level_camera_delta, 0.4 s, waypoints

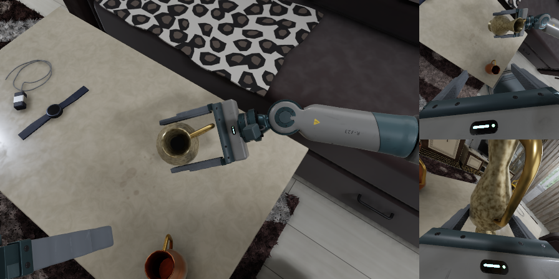R -99 587 284, -95 31 -9, -22 -44 87, 100. L -200 377 40, 27 92 28, 94 -32 14, 128. Camera 1206, -2 89 45, 100 2 0

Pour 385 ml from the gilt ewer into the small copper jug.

R461507446530500509490 L517521515515498484500
